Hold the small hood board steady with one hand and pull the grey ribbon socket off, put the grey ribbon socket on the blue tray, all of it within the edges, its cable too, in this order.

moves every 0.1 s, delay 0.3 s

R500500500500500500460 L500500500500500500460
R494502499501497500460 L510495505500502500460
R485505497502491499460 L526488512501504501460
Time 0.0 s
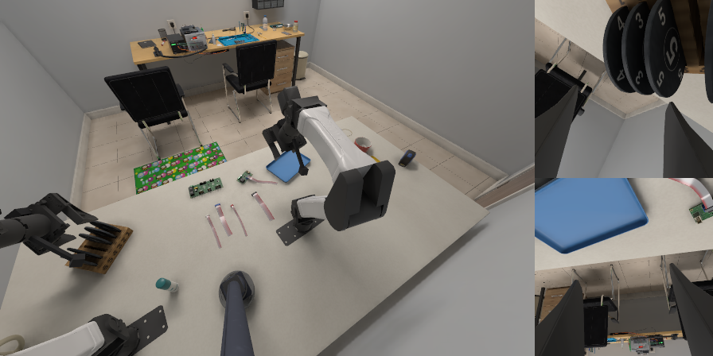C552 R516622371481587546412505453075 L364631303481580557428528437075

R474511495502486501474 L546485521503506500463
R466518494503482503500 L561487529506506499500
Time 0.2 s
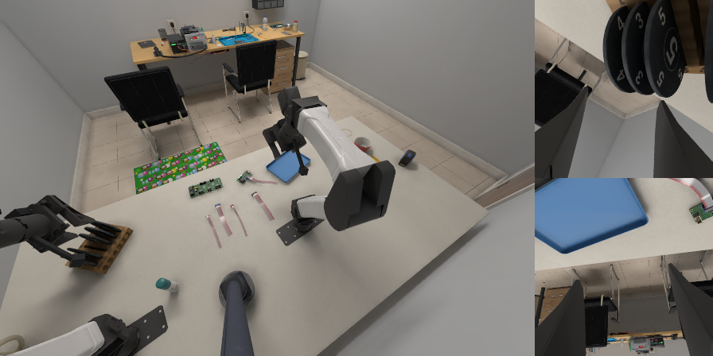C552 R516622371481587546412506452050 L365630303482580557427528437037

R462524494504481506500 L571493532508505495500
R459529493504480509500 L575500532509502491500
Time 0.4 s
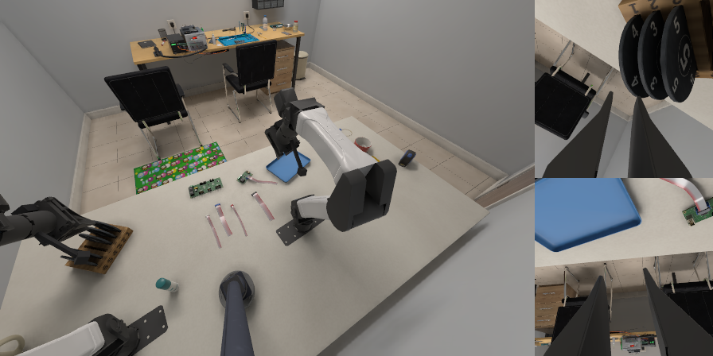C552 R511624370476586545417506445024 L372628307484579559425529441000

R461531494504481511500 L573505531509499487500
R462532495504482511500 L573508532510497485500
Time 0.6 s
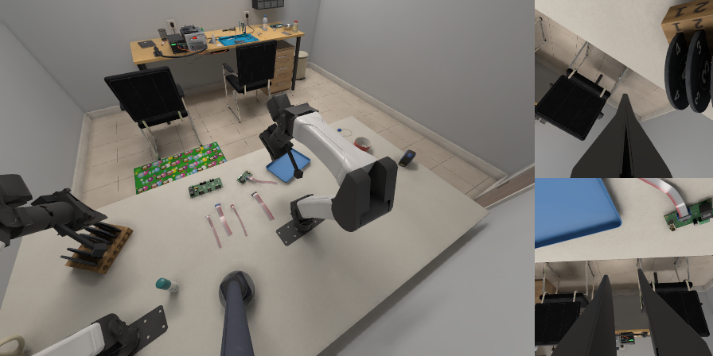C552 R504628369468584544424505435024 L386626314488576564423534445000

R468531499504486509500 L574509534511496482500
R475527503502491506500 L573510534510495480500
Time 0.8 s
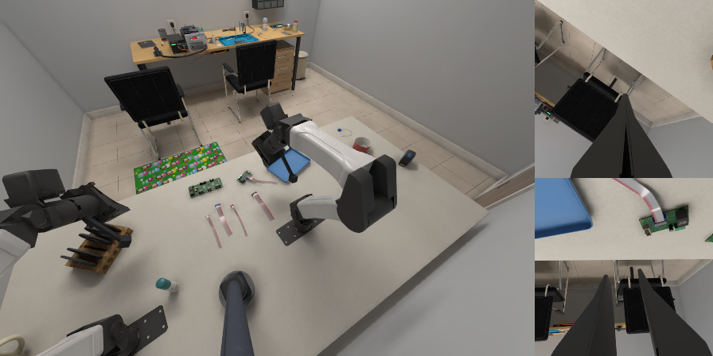C552 R497634368457580541432501426024 L399627320494573568426543448000

R483522505501495503500 L572512534508495479500
R488518505501497500500 L573513534507495478500
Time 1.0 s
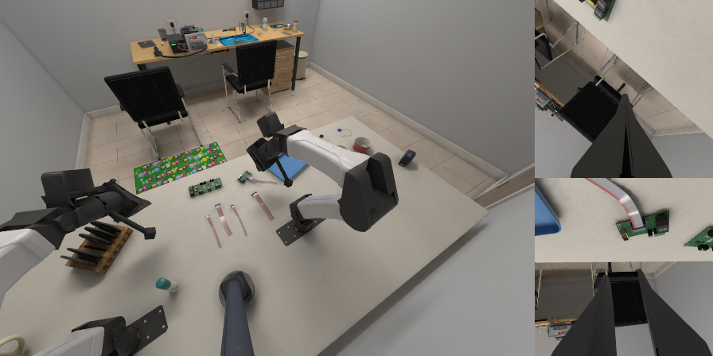C552 R490640368448576539440499420024 L413628326500568574433555450000

R492515503501497499500 L573513533506495478500
R493514503 L573513533506496480500
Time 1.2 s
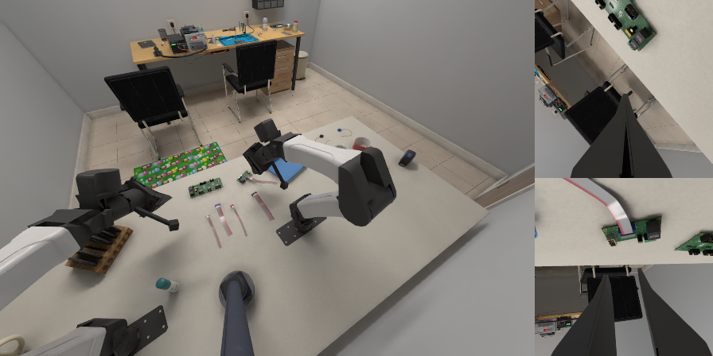C552 R487643369445575538442499418024 L423629331505564577441564451000

R496511503 L572513533504497484500
L571512535504499488500
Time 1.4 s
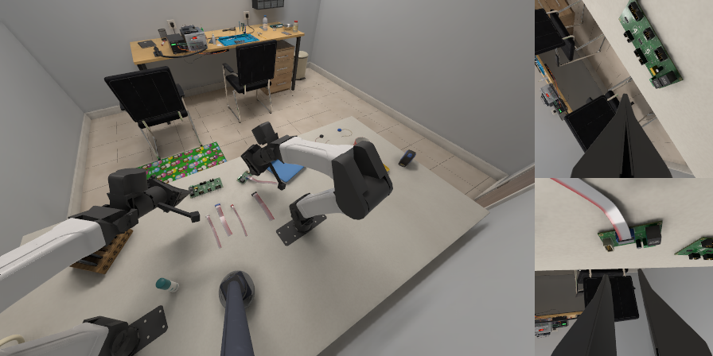C552 R485646370444574537443499417024 L437631338511559580452574453000

R499502500 L563515536
L549522536
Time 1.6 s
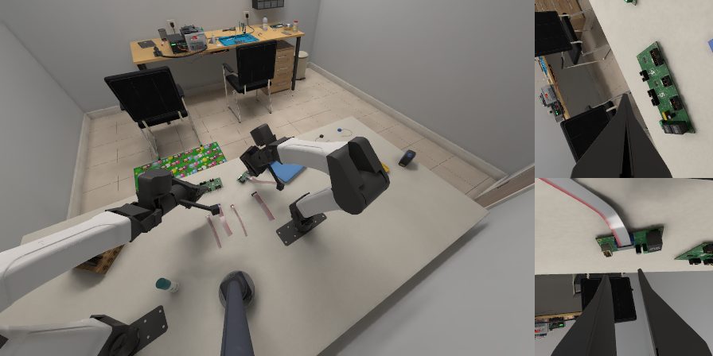C552 R484649371444574537444500417024 L453634346517553583465582454000

L531525531500501500500
L517524523
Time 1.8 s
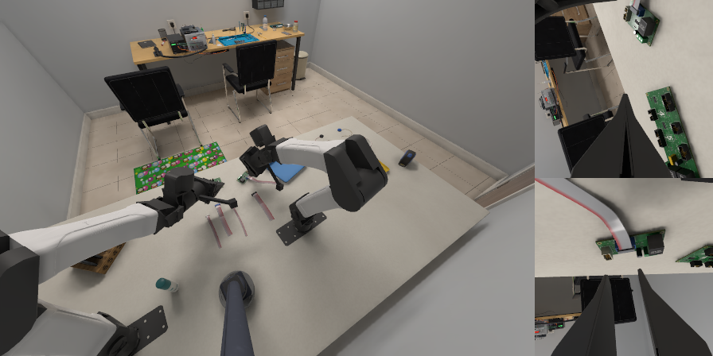C552 R484649371444574537445500417024 L466636353520550584470585457000

L508517513
hold
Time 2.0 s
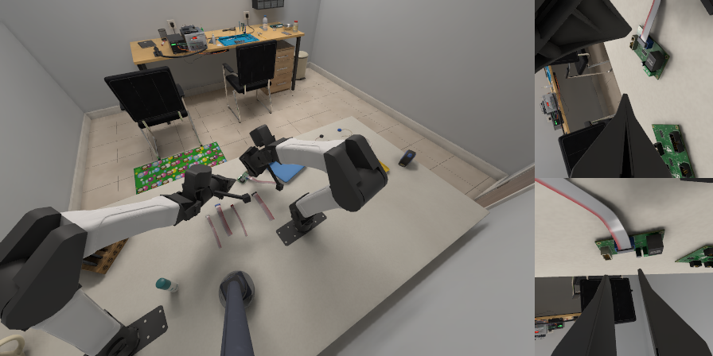C552 R484649371444574537445500417024 L472640359520550584470585457000

L502502503
hold
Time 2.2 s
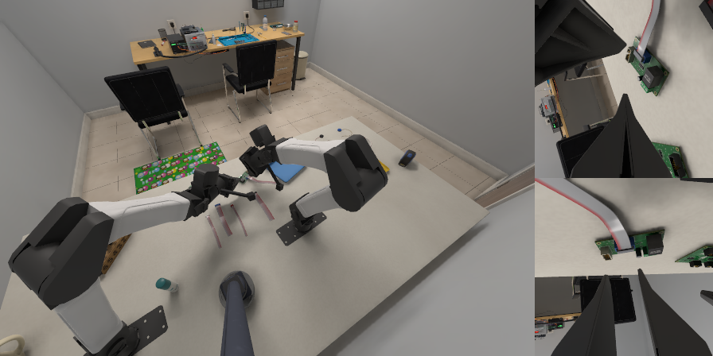C552 R484649371444574537445500417024 L474644362520550584470585456000

hold
R497503502 L502504506
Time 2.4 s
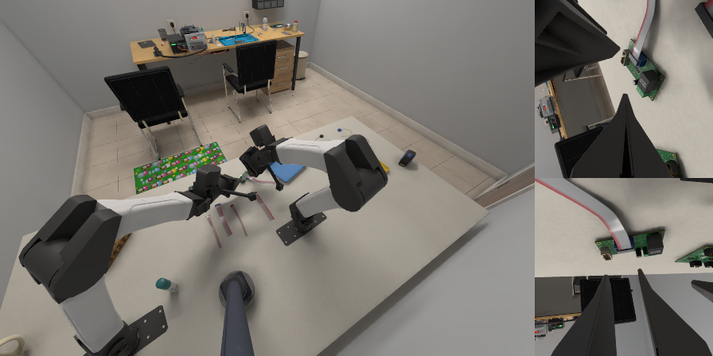C552 R484649371444574537445500417024 L473645362520550584470585456000

R492506505500501500500 L502510513
R488508507500502500500 L502515517501501500500
R487507508500502501500 L499516518
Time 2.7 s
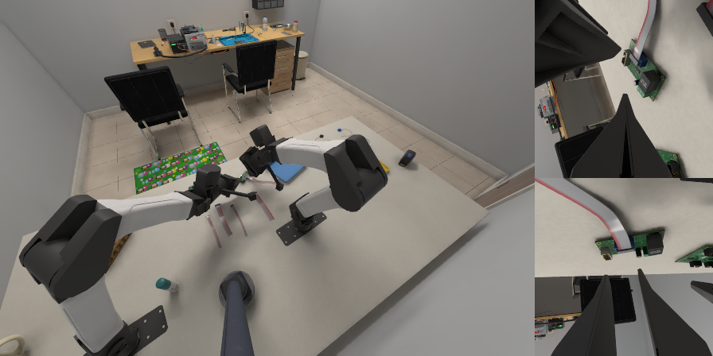C552 R484649371444574537445500417024 L474645362520550584470585456000

R488505507500502501500 L497513517501500500500
R490503507500502501500 L498510514
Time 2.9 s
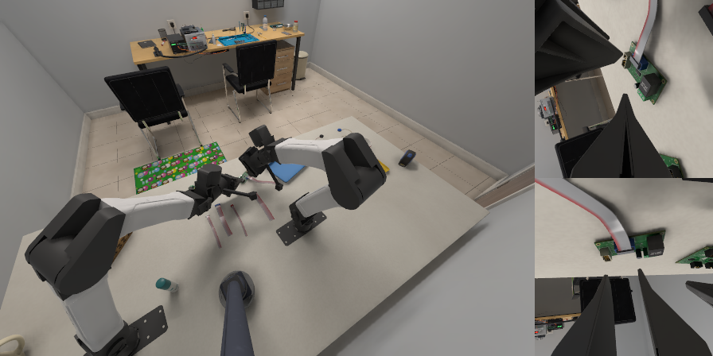C552 R482650372444575537444499417024 L474647365520550584470585457000

R493502505 L500506509
L500504505501500500500
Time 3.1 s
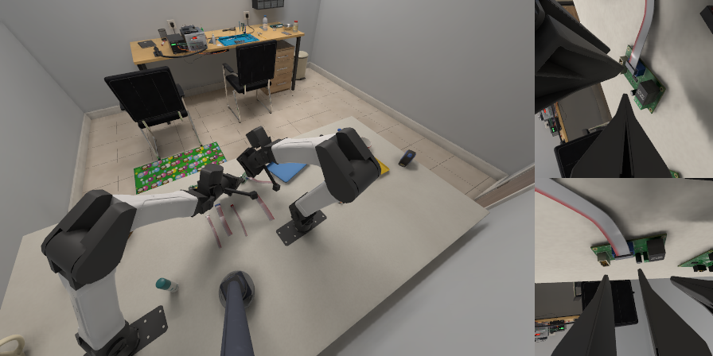C552 R480652373445575537443499418024 L474650368521550584469585457000

hold
L500501502
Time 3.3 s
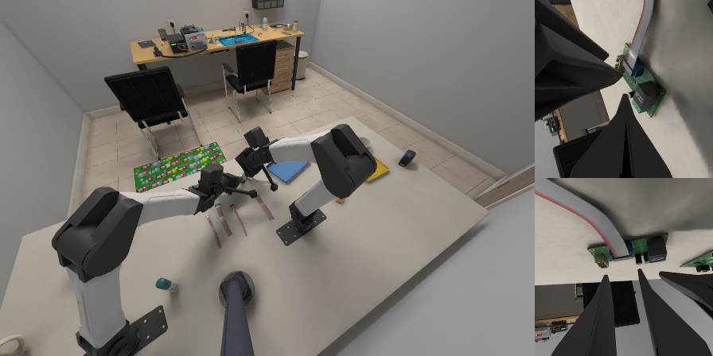C552 R478653374445574538442498418024 L474652370520550584470585457000

hold
R497500502 L499503502
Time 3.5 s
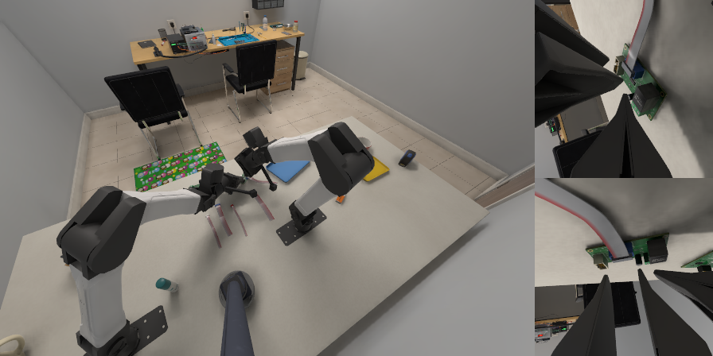C552 R478653374445575537442498418024 L474652370520549585470585458000

R497503502500501500500 L500506503
R497505502 L500508504
R497505501499501499500 L499507505
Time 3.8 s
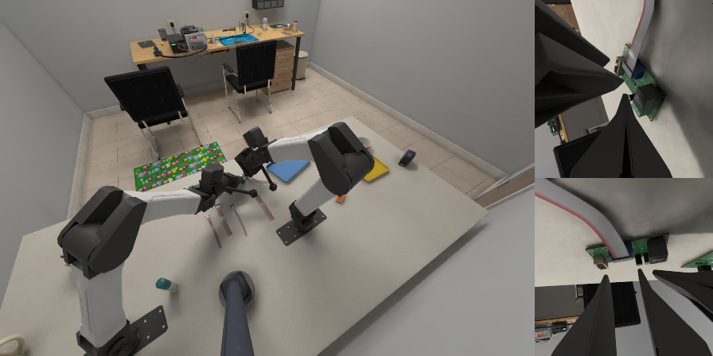C552 R478653374445575538442498418024 L474652370520549585470586458000

R498505500 L499508502500501500500
R498504501 L497511499498501501500
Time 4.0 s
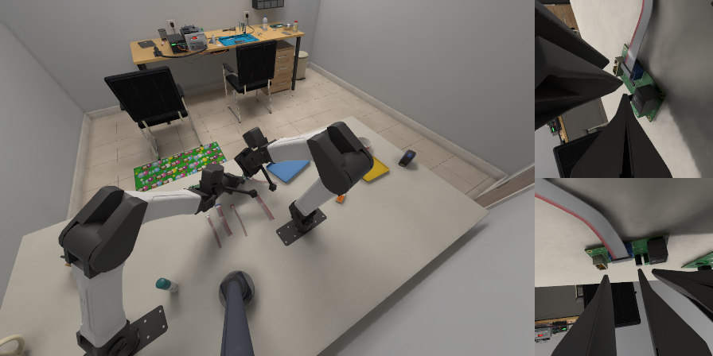C552 R478654374445575538442498419024 L474653370521549585470585458000

R499502502500500500500 L497512497497500502500
R499502501 L497512497
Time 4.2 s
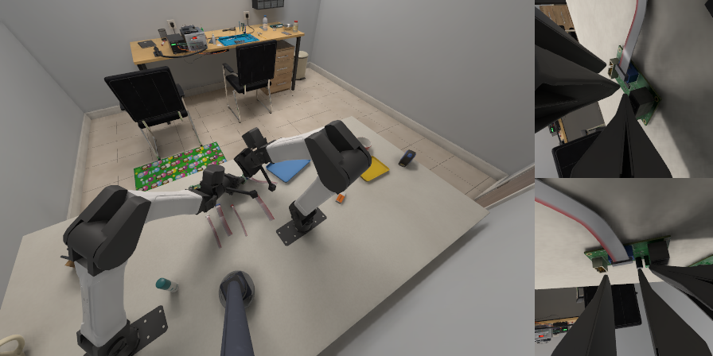C552 R477655374446575538442498419024 L474654371520549585470585458000

hold
R499500501500500500493
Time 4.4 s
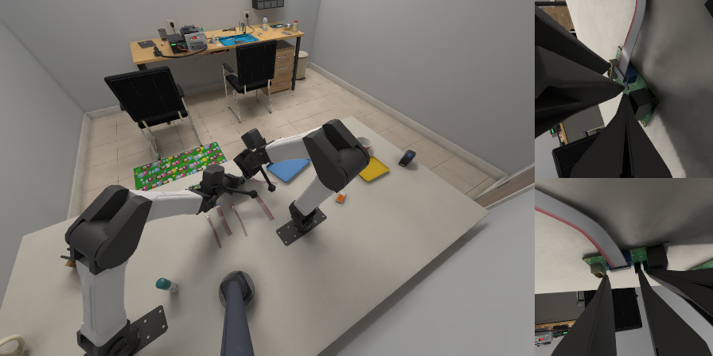C552 R477656374446576537442498419024 L474655371521549585470586458000

hold
hold
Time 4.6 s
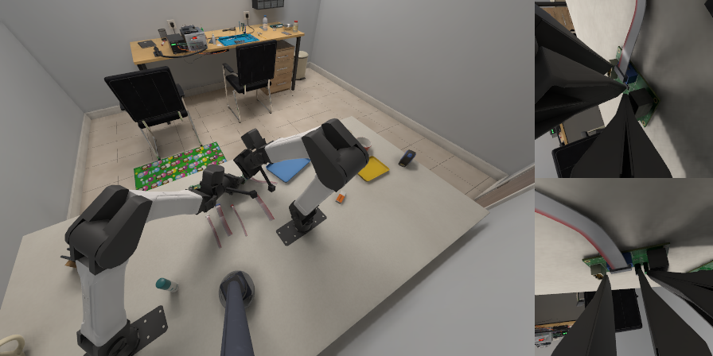C552 R477656374446576537442498419024 L475655371521549585470586458000

hold
hold
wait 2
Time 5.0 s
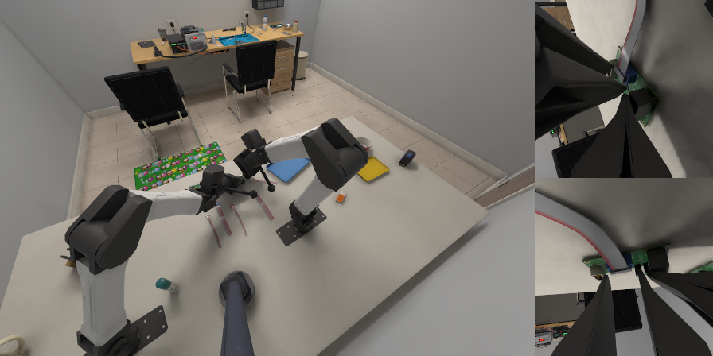C552 R477656374446576537442498419024 L474654371521549585470586458000

R500502500 L494523492494500504500
R502505498 L491539485489500507500
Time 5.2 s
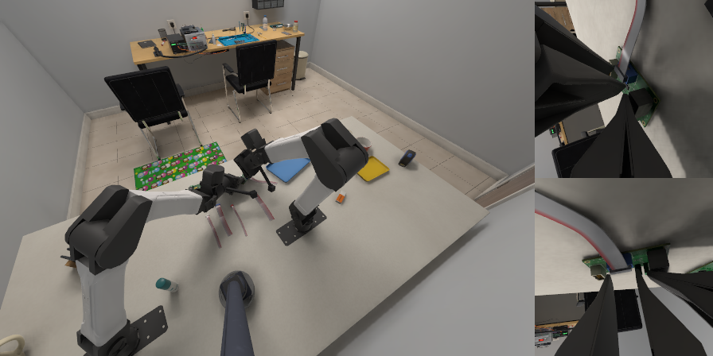C552 R477656374446576537442498419017 L474654371521549585470586458000

R502506497 L490544482487500508500
L487544483487500508500
R502505496499500500500
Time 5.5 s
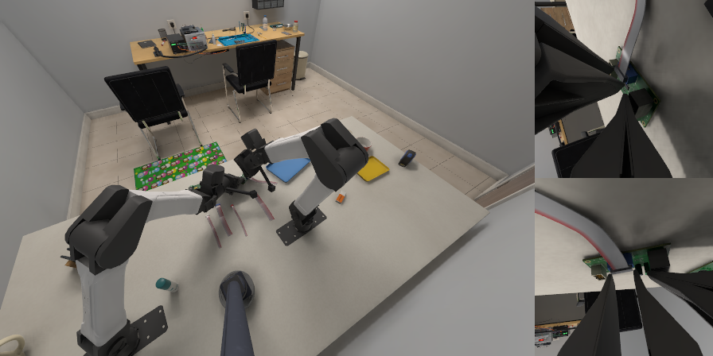C552 R477656374446576537442498419017 L474655371521549584470586458000

R502505496499500499492
R503505496
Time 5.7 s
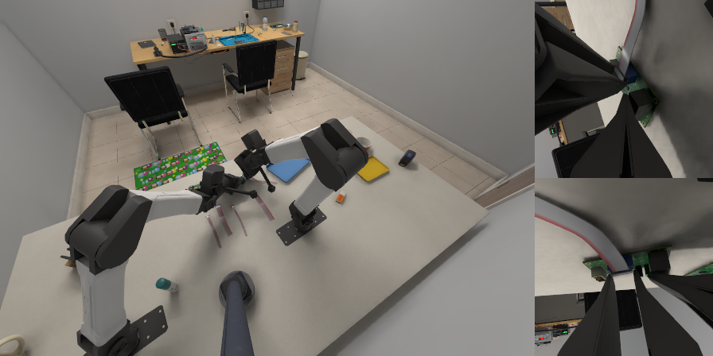C552 R477656375446575538442498419017 L474655371521549584469585458000

hold
R503505496498500499500
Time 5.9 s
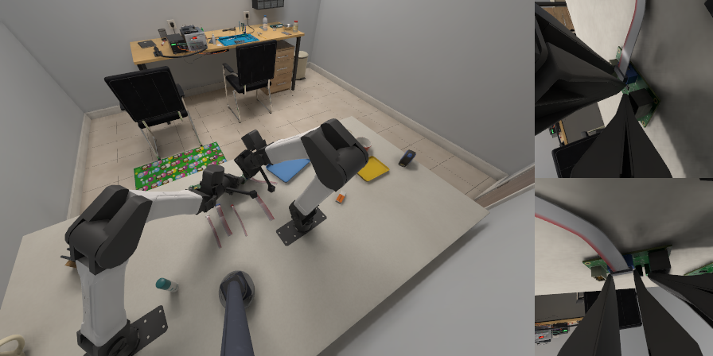C552 R477656375445574538441498419017 L474655371521549584470585458000

hold
L489545482
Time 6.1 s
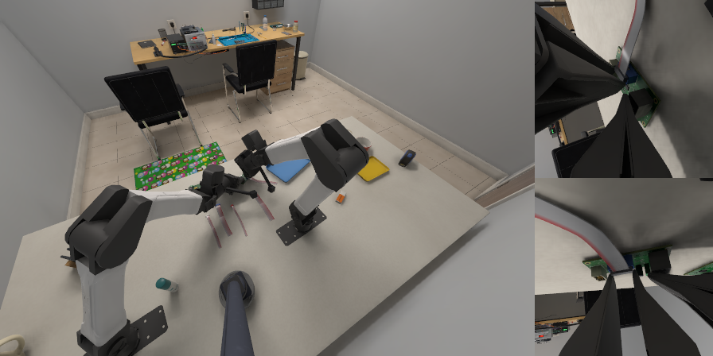C552 R477656375445574538441498419016 L474655371521549584470585458000

hold
hold
R503505496498500499510
R503505496498500499509
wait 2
R503503496
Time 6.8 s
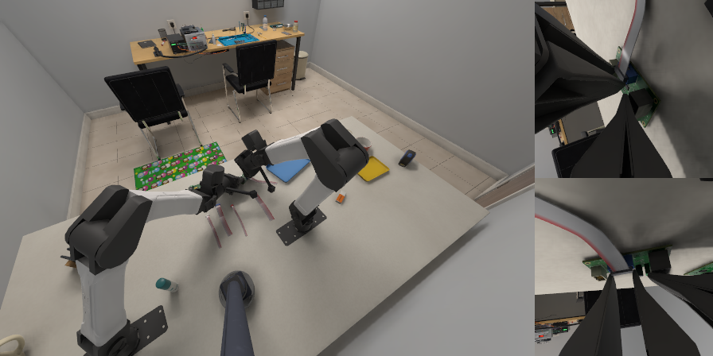C552 R477656375445574538441498419024 L474655371521549584470585458000

R503499497
R504494498499499500500
R502490499
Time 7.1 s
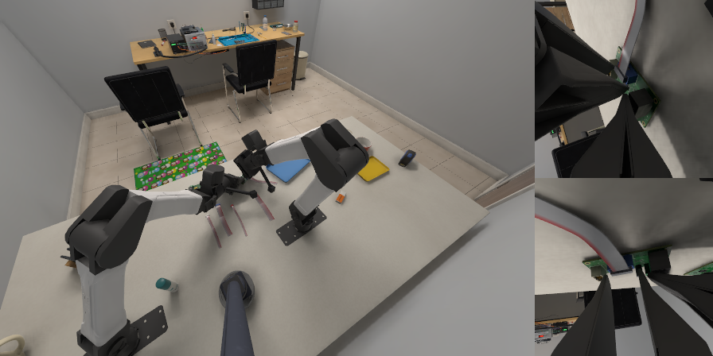C552 R477656375445574538441498419025 L474655371521549584470585458000

R500489501
R499492502
